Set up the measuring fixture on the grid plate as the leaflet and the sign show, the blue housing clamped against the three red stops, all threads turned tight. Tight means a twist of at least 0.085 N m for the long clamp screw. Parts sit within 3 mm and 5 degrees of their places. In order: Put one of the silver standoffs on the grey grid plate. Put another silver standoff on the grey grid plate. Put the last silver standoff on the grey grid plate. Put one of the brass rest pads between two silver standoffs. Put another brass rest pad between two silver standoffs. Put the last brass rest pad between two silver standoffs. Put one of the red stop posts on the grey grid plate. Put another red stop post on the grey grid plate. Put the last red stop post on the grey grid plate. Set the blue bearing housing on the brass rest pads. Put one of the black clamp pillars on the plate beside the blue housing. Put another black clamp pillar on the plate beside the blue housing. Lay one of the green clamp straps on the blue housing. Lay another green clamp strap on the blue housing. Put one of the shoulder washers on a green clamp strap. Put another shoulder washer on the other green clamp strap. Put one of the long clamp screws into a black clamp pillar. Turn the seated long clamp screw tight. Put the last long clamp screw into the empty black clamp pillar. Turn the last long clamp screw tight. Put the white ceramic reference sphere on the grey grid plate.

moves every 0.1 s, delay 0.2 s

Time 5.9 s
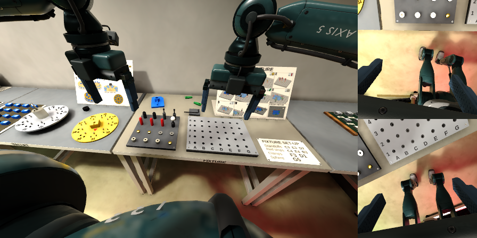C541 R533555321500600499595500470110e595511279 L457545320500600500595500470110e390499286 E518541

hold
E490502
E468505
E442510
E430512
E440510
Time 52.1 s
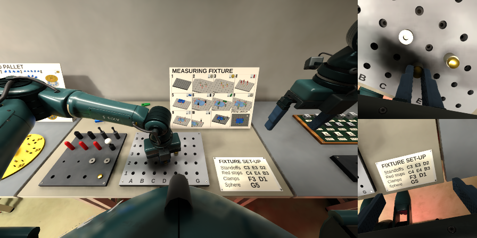C544 R576561306500600500600500501110e631528260 L486609307500600501596500527014e413538307 E500544

hold
hold
hold
L499495500
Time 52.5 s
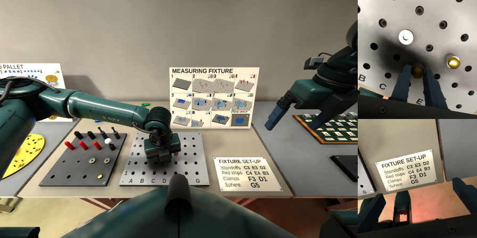C544 R576561306500600500600500501110e631528260 L486610307500600501596500527028e413538307 E500544

L496487499500501500500
L483483497500503500500
L465486493499505500500
L451491490499507500500
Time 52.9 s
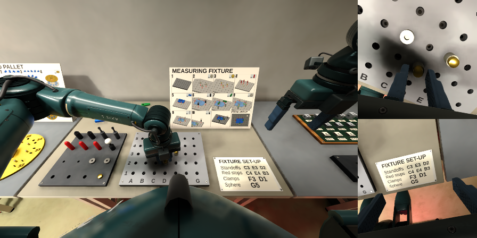C544 R576561306500600500600500501110e631528259 L486607307500600501597500526028e412537307 E500544

L446495488500508500500e448492464
L445498488500508500504
L445499488500507501500
L444501488500507501500
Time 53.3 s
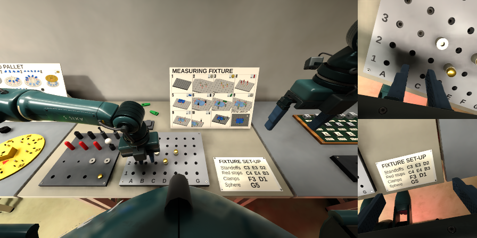C544 R576562306500600500600500501110e631528259 L465603302500600501599500515028e389534291 E500544

L445503488500508501500
L447507489499507500500
L450511489499505500500
L460515492500503501500
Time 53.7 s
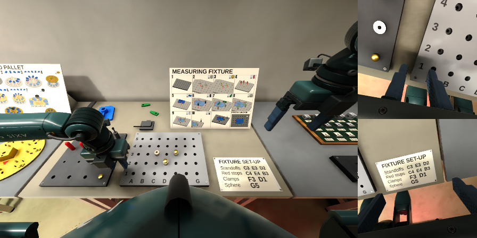C544 R576562306500600500600500501110e631529259 L444604298500600501600500506032e375536273 E500544

L474518495
L487515498
hold
L499502500
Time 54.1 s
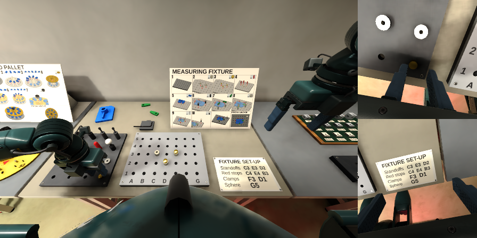C544 R576562306500600500600500501110e631529260 L427610294500600500600500501032e367539252 E500544

L500500500
hold
L501502500
L501507501
L500510501
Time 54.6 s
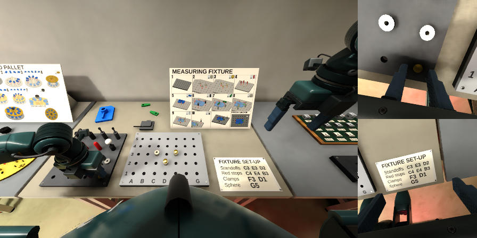C544 R576562306500600500600500501110e631529259 L426612294499600500600501501032e367539251 E500544

L500510501
L500507500
hold
hold
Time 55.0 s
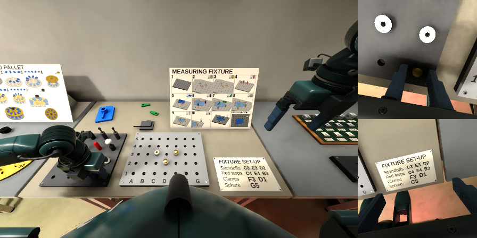C544 R576562306500600500600500501110e631529259 L426615294499600500600501501032e367540253 E500544

L500500500500500500468
hold
hold
hold
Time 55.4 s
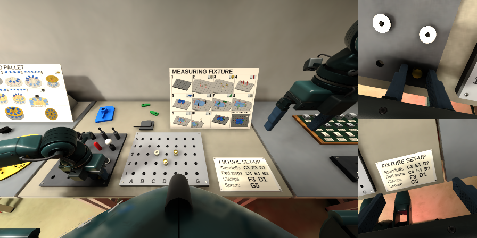C544 R576562306500600500600500501110e631529259 L426616294499600500600501501027e367540253 E500544

hold
hold
L500499500
L500491501
L502482502
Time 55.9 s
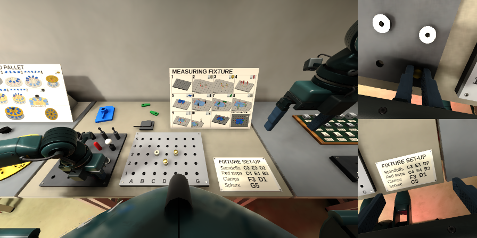C544 R576562306500600500600500501110e631529259 L426616294499600500600501501014e367540253 E500544

L513475506
Re500501500 L526472511e509489532
L538477517
L544486520
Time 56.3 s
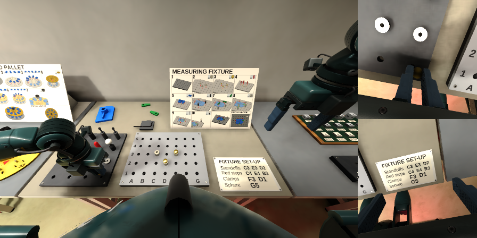C544 R576562306500600500600500501110e631529260 L430608296499600500600501501014e368539255 E500544

L548493521
L549497521
L549500522e541495550
L549502522e541496544
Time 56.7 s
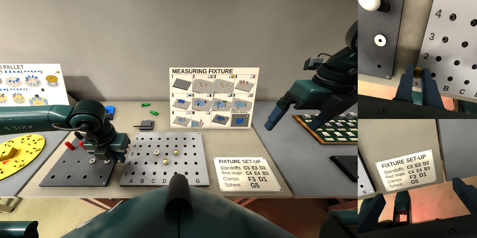C544 R576561306500600500600500501110e631528259 L449602304499600500600501501014e377534277 E500544

L547504521e543500538
L543506519e538503530
L531510514
L520511509
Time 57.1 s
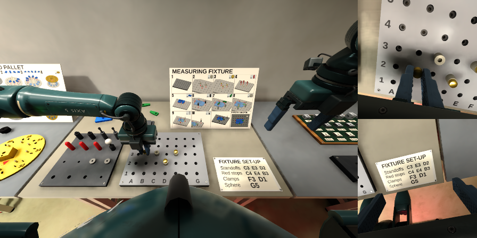C544 R576562306500600500600500501110e631528259 L469603314499600500600501501014e395533297 E500544

L509507505
hold
L500501500
hold
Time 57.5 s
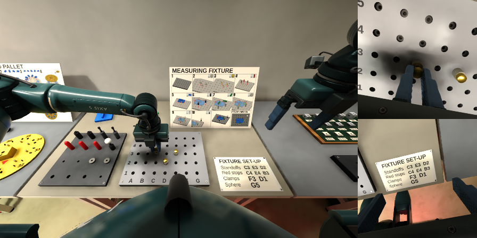C544 R576561306500600500600500501110e631528260 L476606317499600500600501501014e405534303 E500544

hold
L500501500
L499503500
L499505500
L500506500
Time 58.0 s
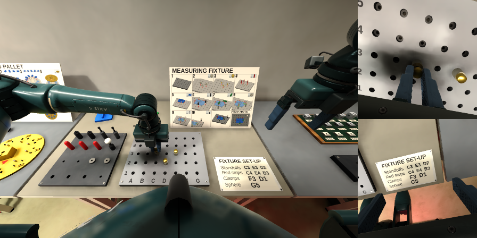C544 R576561306500600500600500501110e631528260 L476606317499600500600501501014e405535303 E500544

L500506500
L500505500
L500503500
hold
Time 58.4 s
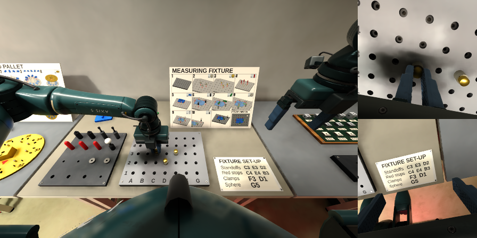C544 R576561306500600500600500501110e631528260 L476608317499600500600501501014e405536303 E500544

hold
L500501500500500500514
hold
hold
hold
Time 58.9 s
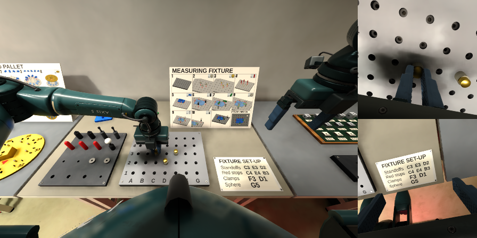C544 R576561306500600500600500501110e631528260 L476609317499600500600501501020e405536303 E500544

L500495500
L499486500
L489477501500498500500
L474472502500497500500
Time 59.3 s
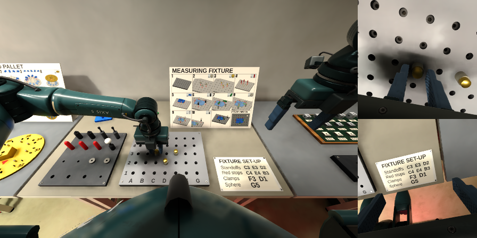C544 R576561306500600500600500501110e631528260 L476609317499600500600501501028e405536303 E500544

L459474503500496500500
L450482504500495500500
L445489504500495500504e461495463
L445495504500496500500
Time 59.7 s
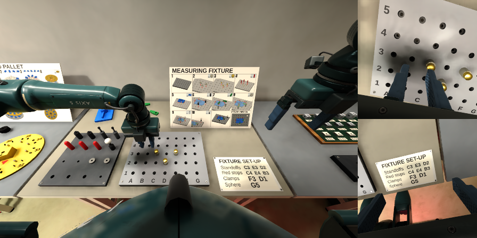C544 R576561306500600500600500501110e631528260 L466598318500600501600500505028e395531297 E500544

L445498504500496500500
L444500504499495501500
L443499505500495501500
L443500505500495501500
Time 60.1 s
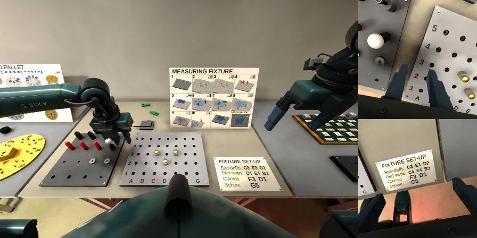C544 R576562306500600500600500501110e631528259 L443596319500600501599500511032e379532280 E500544

L443500505500495500500
L444501505500496500500
L444501505500496501500
L444502505500495501500
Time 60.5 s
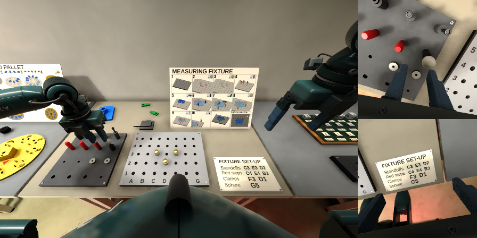C544 R576562306500600500600500501110e631528259 L419596321500600500598500518032e370535264 E500544

L446503505500495501500
L448506504
L457510503500498500500
L469513502
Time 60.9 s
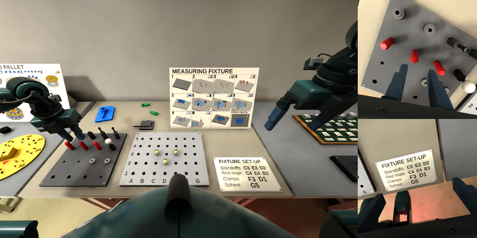C544 R576562306500600500600500501110e631528259 L395596323500600500597500525032e367537253 E500544

L483511502
L494506501
hold
hold
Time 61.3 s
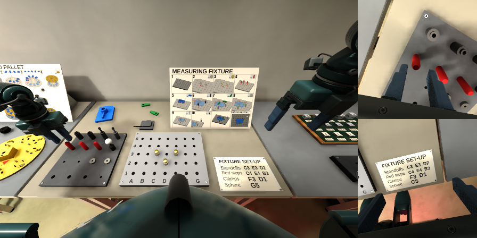C544 R576562306500600500600500501110e631528259 L381601323500600499596500527032e367538250 E500544

hold
hold
L500505500
L500510500
L500513500
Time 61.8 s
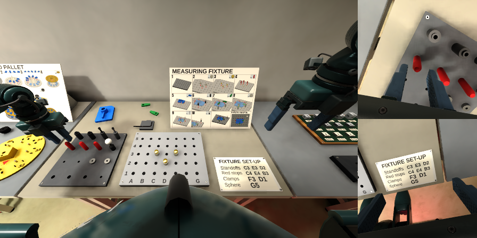C544 R576562306500600500600500501110e631528259 L381601323500600500596500527032e367538250 E500544

L500513500
L500512500e500498502
L500510500
L500506500
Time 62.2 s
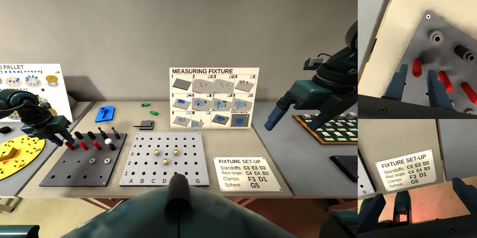C544 R576562306500600500600500501110e631528259 L381606324500600500596500527032e367539251 E500544

hold
L500500500
L500500500500500500468
hold
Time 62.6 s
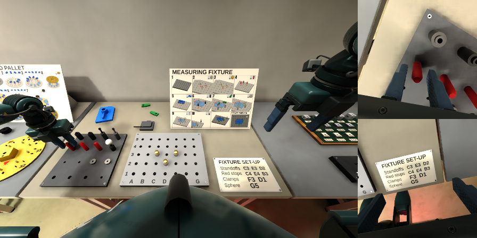C544 R576563306500600500600500501110e631529259 L381610323500600500596500527032e367539252 E500544

hold
hold
hold
hold
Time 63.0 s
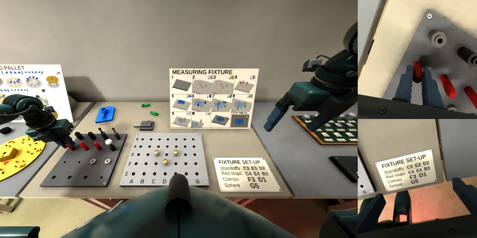C544 R576562306500600500600500501110e631529259 L381610323500600499596500527015e367539252 E500544

L500494500
L500485500
L505473500
L514463500
L526460501
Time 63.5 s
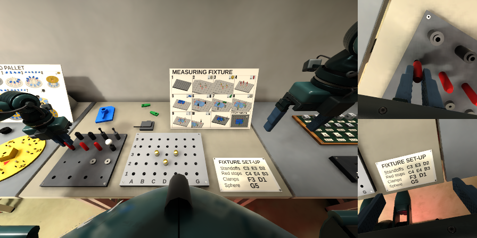C544 R576562306500600500600500501110e631529259 L381606323500600500596500527014e367539251 E500544

L538466500
L547475500
L552483501500500500500e507490521
L555491501e509488526
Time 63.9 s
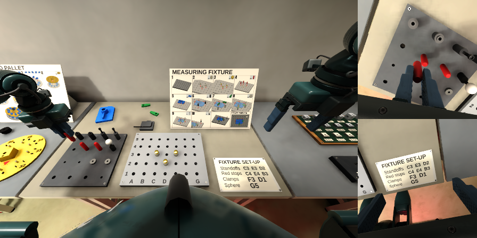C544 R576562306500600500600500501110e631529259 L394591324500600500596500527014e367537253 E500544

L556495502
L556498501
L556500501
L556501501
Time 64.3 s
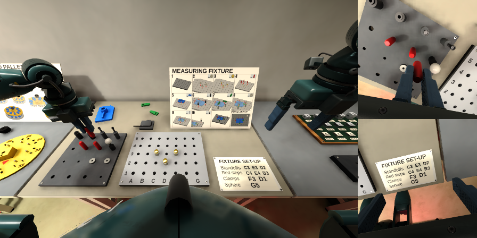C544 R576561306500600500600500501110e631528260 L417586325499600500596501527014e371531263 E500544

L556500501
L556500501
L556500501e532492538
L556500501e537489537
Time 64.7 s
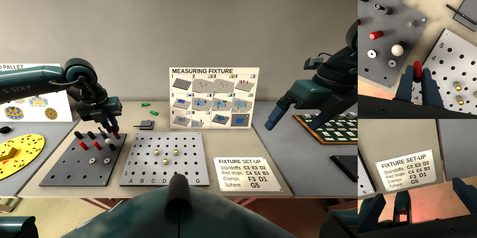C544 R576561306500600500600500501110e631528260 L441586325499600500596501527014e379529279 E500544

L556500501
L555502502
L555504502
L554509501
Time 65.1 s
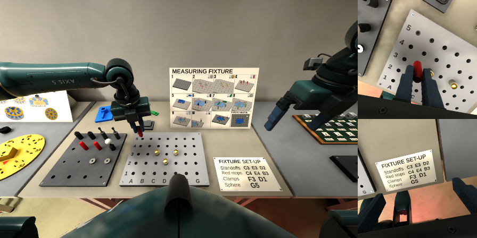C544 R576562306500600500600500501110e631528260 L468586326499600500596501527014e398525298 E500544

L552514501
L545521501
L536527501
L525530501
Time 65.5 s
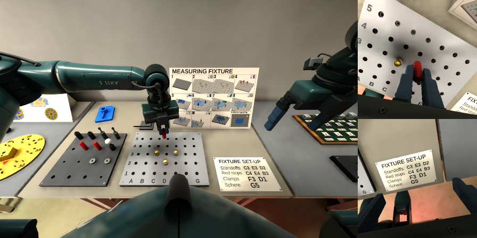C544 R576562306500600500600500501110e631528260 L487591327499600500596501527014e413527306 E500544

L513528501e515511505
L505520501
L501509500
L500502500
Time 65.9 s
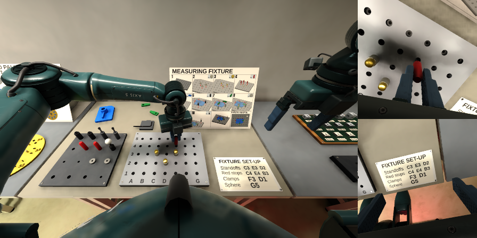C544 R576562306500600500600500501110e631528259 L496603327499600501596500527014e424532311 E500544

hold
hold
L499502500
L499504500
L500505500
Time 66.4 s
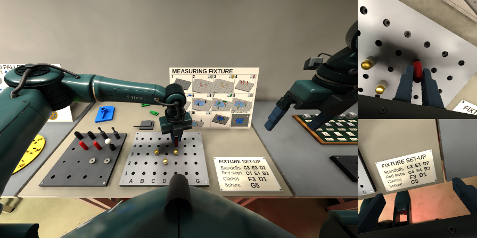C544 R576561306500600500600500501110e631528259 L496604327500600501596500527014e425533311 E500544

L500506500
L500506500
L500505500
hold
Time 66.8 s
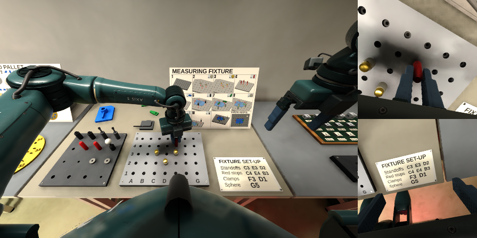C544 R576561306500600500600500501110e631528259 L496606327500600501596500527014e425534311 E500544

L500501500
hold
hold
L500501500500500500514
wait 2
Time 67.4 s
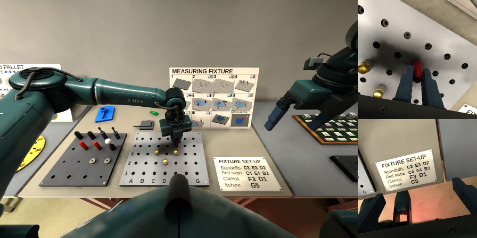C544 R576561306500600500600500501110e631528260 L496607327500600501596500527014e425535311 E500544

hold
L500495500
L500487500
L497480500
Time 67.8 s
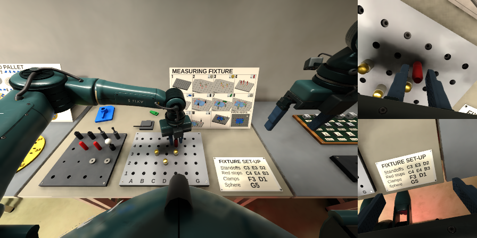C544 R576561306500600500600500501110e631528259 L496607327500600501596500527028e425535311 E500544

L491477499
L478479500
L461484499
L449491499
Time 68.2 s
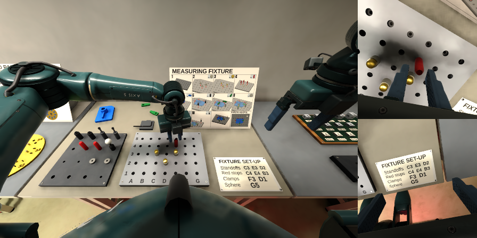C544 R576561306500600500600500501110e631528259 L495600327500600501596500527028e423531310 E500544

L444497498
L444500498499500501503
L444500498e456499470
L444500499e458499467
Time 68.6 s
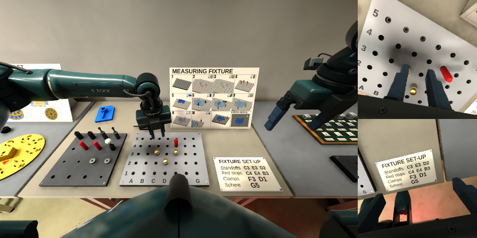C544 R576561306500600500600500501110e631528259 L475595327500600501596500527028e405529303 E500544

L444500499500500500500e461500464
L444500499
L445500499
L445500498
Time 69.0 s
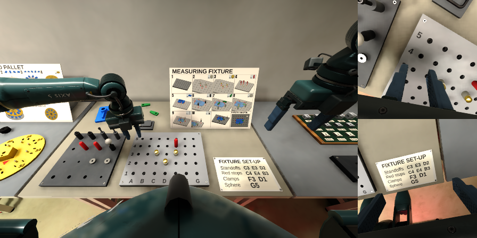C544 R576562306500600500600500501110e631528259 L451596326500600500596500527031e387530289 E500544

L444500498
L444500499
L444500499
L445503499
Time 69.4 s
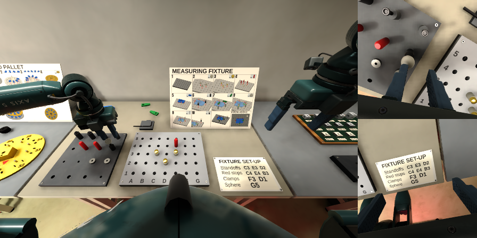C544 R576561306500600500600500501110e631528259 L427595325500600500596500527031e374532272 E500544

L447506499
L457510499
L471514500
L485513500
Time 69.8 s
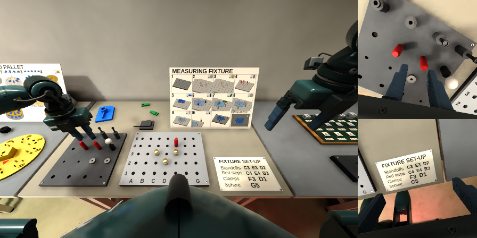C544 R576561306500600500600500501110e631528260 L404597324500600500596500527031e369535258 E500544

L494506500
hold
L500500500
hold
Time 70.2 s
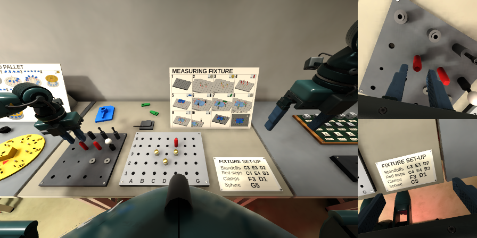C544 R576561306500600500600500501110e631528259 L396601324500600500596500527031e368537255 E500544

L501503500
L501508500
L500512500e501499502
L499513500e501499502
L500512501e500500501
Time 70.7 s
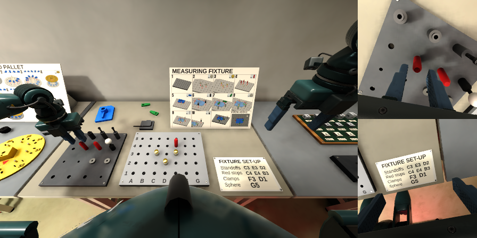C544 R576561306500600500600500501110e631528260 L396602324500600500596501527031e368537255 E500544

L500512500e500502500
L500508500e500501501
L500504500
hold
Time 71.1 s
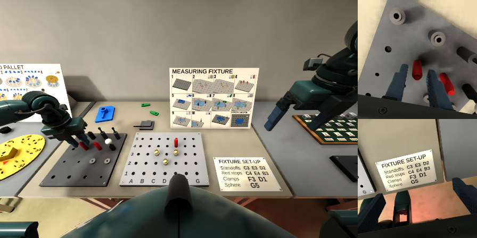C544 R576562306500600500600500501110e631529259 L396608324499600500596501527031e368537256 E500544

hold
L500500500500500500468
hold
hold
